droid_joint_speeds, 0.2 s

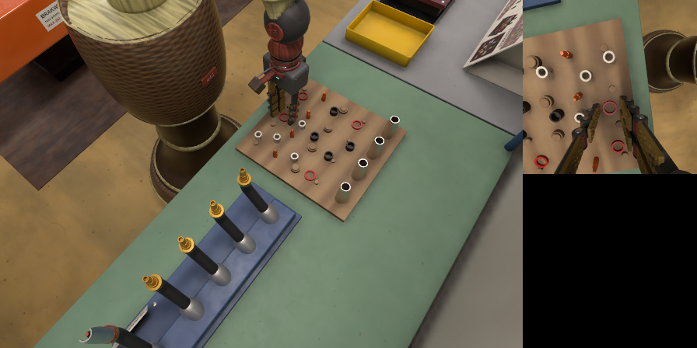R joints -1 15 41 109 0 15 -78, 446 5 21, 0 0 -100, -98 20 0, 35. Torso joints 266. Camera 719 -423 711, -29 33 -90, 82 58 -5

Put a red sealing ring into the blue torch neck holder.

[0.00, 0.00, 0.00, 0.00, 0.00, 0.00, 0.00, 0.84, 0.000]
